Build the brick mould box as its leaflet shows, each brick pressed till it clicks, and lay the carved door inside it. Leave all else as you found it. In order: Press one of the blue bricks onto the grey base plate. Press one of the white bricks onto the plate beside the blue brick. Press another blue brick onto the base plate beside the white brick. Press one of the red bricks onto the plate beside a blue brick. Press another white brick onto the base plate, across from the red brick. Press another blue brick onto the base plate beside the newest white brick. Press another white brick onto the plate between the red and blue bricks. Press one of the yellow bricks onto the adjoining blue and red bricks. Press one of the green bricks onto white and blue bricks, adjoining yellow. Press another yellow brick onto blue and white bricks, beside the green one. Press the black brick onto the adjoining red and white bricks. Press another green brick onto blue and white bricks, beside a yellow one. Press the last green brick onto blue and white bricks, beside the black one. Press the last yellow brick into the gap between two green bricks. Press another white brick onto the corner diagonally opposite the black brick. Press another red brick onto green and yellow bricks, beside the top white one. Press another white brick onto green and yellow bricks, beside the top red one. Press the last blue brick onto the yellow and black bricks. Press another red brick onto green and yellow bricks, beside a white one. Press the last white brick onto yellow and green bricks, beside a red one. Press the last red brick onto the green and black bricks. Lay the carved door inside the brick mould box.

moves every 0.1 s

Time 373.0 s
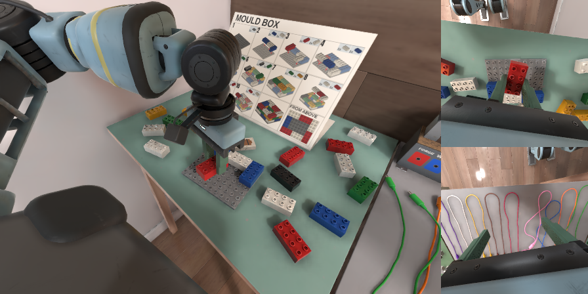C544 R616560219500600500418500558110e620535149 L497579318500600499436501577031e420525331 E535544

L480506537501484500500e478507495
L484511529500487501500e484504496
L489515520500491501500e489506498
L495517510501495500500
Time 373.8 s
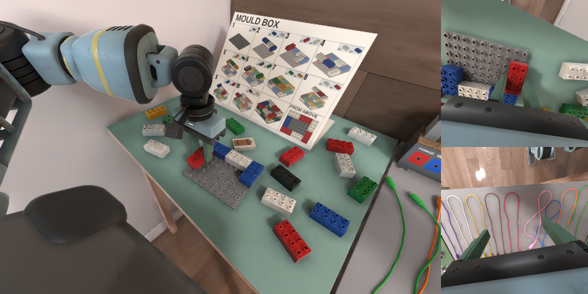C544 R616559219500600500418500558110e620535150 L489589331500600500421500562031e412530329 E535544

hold
hold
hold
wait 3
L503500503
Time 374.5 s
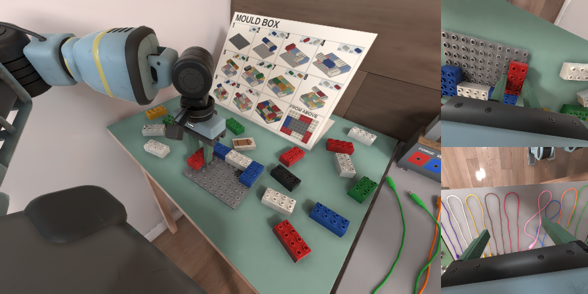C544 R616559219500600500418500558110e620535150 L489589332500600500421500562031e412530329 E535544

L505501506500501500500
L504502505
L502502502
L500503501
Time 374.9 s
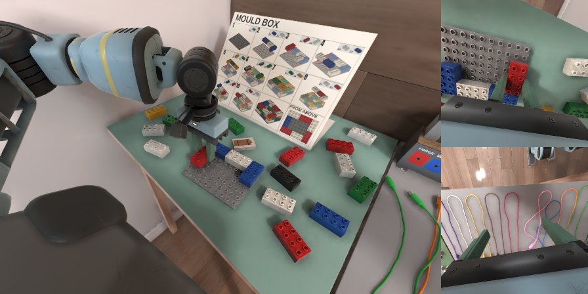C544 R616559219500600500418500558110e620535150 L491590333500600500422500562031e414530330 E535544

L500506500
L500511500
L500517500500500499500
L500518500
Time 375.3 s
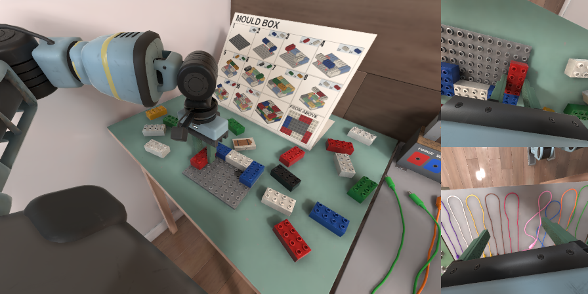C544 R616560219500600501418500558110e620535150 L491591334501600501422500562031e414531331 E535544

hold
hold
L499508500499500501500
L499503500
L499501500
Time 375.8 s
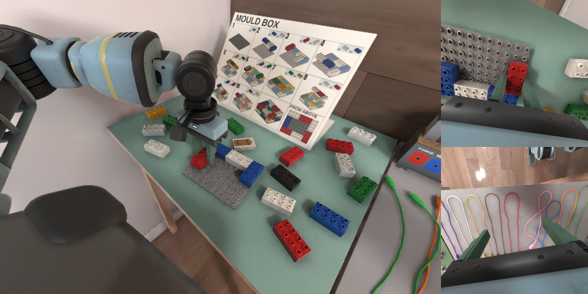C544 R616560219500600500418500558110e620535150 L491591333501600501422501562031e413531330 E535544

hold
L500501500499500501500
hold
hold
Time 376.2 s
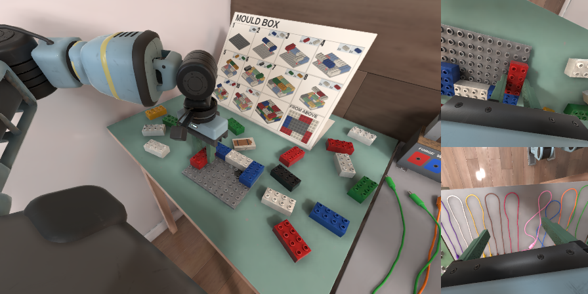C544 R616559219500600500418500558110e620535150 L491591333501600500422501562031e413531330 E535544

L500501500500500501514
hold
hold
hold
L500495500
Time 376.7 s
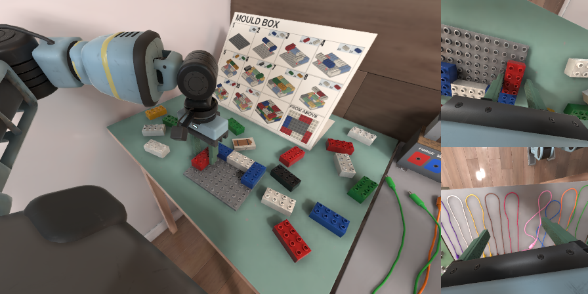C544 R616559219500600500418500558110e620535150 L491591333500600500422500562045e414531330 E535544

L500485500
L496478501500504500500e497491497
L489477503499511500500e488490494
R500500500 L480481506500521500500
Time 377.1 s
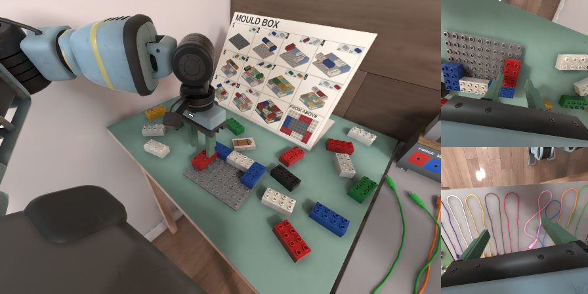C544 R616560219500600500418500558110e620535150 L489583334500600500427500568045e411528329 E535544

L473487507500530500500
L469493508500535500500
L468497509499537500500
L468500509500537500500
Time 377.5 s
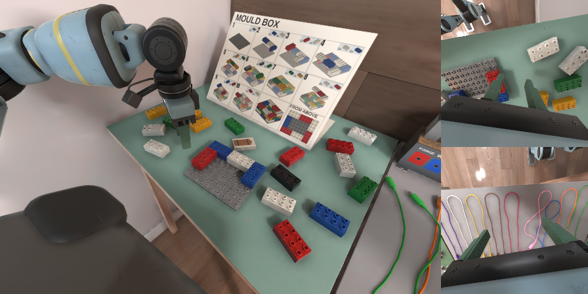C544 R616559219500600500418500558110e620535150 L476579337501600500468500595045e400531324 E535544

L467501509500537501500
L468504508500537501500e475508485
L469508508500537500500e476508484
L475511506500533500500
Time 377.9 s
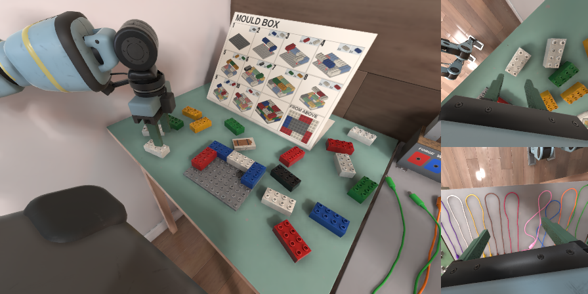C544 R616559219500600500418500558110e620535150 L462581341500600500522500598045e389536318 E535544

L483514504500526501500
L492512503500517501500
L497506501
hold
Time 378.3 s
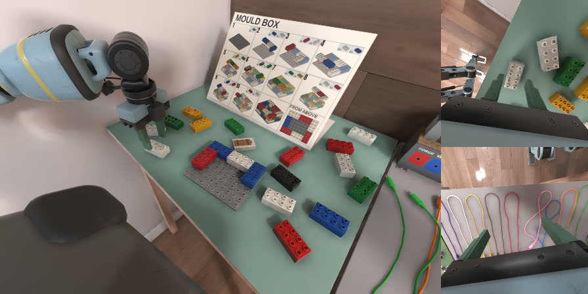C544 R616560219500600500418500558110e620535150 L457586343500600500547500588045e386538316 E535544

L500500500500500500500
hold
hold
L499504499500501500500
L498508498
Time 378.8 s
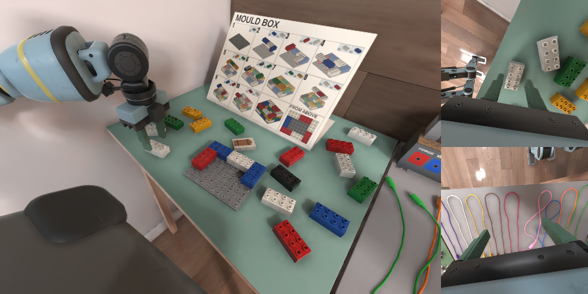C544 R616560219500600500418500558110e620535150 L457587342500600500548500588045e385539315 E535544

L498512499500501500500
L499513500
L500512500
L500509500
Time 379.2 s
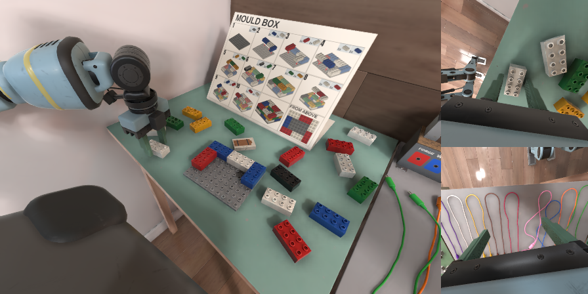C544 R616560219500600500418500558110e620535150 L457592342500600500549500587045e385540315 E535544

hold
hold
L500500500
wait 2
L500500500500500500460
L500500500500500500460
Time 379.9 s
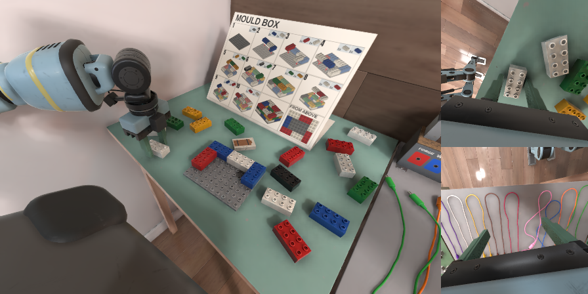C544 R616560219500600500418500558110e620535150 L457593342500600500549500587037e385540315 E535544

L500500500500500500460
L500500500500500500469
hold
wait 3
L500486500
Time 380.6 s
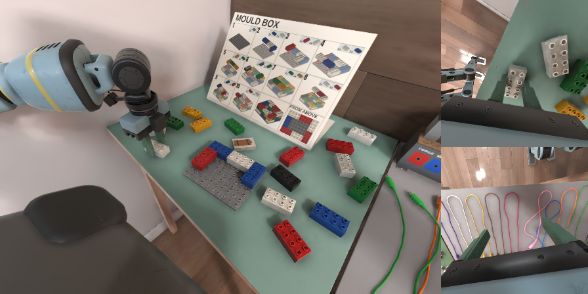C544 R616560219500600500418500558110e620535150 L457592342500600500549500587031e385540315 E535544

L501473499500499500500
L507471495500494500500
L514476490500486500500
L525484483500478500500e516487511
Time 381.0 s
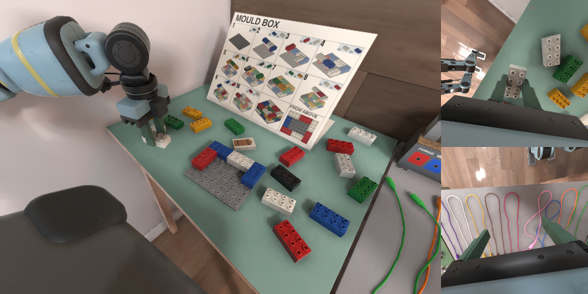C544 R616560219500600500418500558110e620535150 L461581339500600500535500594031e387537317 E535544

L535490476500472500500e522484515
L541495471500470500500e530483518
L543499468500469500500
L543500468500469499500
